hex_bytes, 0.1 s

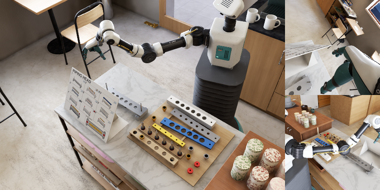R -345 1017 1286, 0 100 0, -99 0 14, 96, tips 15 -12 123, 24 105 124, 6 106 125, -10 40 66, -21 39 60. Base. Camera 2160, -4 73 69, 100 6 0

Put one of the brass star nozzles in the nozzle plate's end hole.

7EE7E37EB7F58078000008008008008008008008008008008008008008008008007F8807800
